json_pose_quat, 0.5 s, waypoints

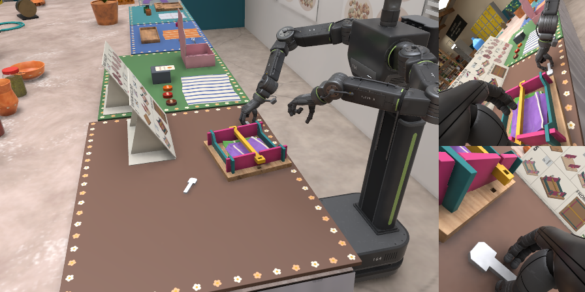R 550 -191 13, 1 0 -100, 99 11 1, 24, tips 13 21 105, 20 58 105, 5 57 106, -8 34 56, -18 33 50. L 471 193 229, 10 -15 -98, -57 80 -18, 50, tips 13 -8 104, 20 -70 105, 5 -71 105, -8 -33 56, -18 -33 50. Base. Camera 996 1319 851, -17 -84 -52, -98 21 -2
{"right": {"position": [0.550, -0.191, 0.013], "rotation": [0.004, 0.667, 0.745, 0.003], "gripper": 0.024, "thumb": [0.013, 0.021, 0.105], "index": [0.020, 0.058, 0.105], "middle": [0.005, 0.057, 0.106], "ring": [-0.008, 0.034, 0.056], "little": [-0.018, 0.033, 0.050]}, "left": {"position": [0.471, 0.193, 0.229], "rotation": [0.028, -0.301, 0.949, -0.086], "gripper": 0.050, "thumb": [0.013, -0.008, 0.104], "index": [0.020, -0.070, 0.105], "middle": [0.005, -0.071, 0.105], "ring": [-0.008, -0.033, 0.056], "little": [-0.018, -0.033, 0.050]}, "base": [0.000, 0.000, 0.000]}

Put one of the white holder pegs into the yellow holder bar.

{"right": {"gripper": 0.000, "thumb": [0.013, 0.033, 0.105], "index": [0.020, 0.048, 0.106], "middle": [0.005, 0.046, 0.106]}, "left": {"rotation": [0.027, -0.301, 0.950, -0.086], "middle": [0.005, -0.070, 0.105], "little": [-0.017, -0.033, 0.049]}}
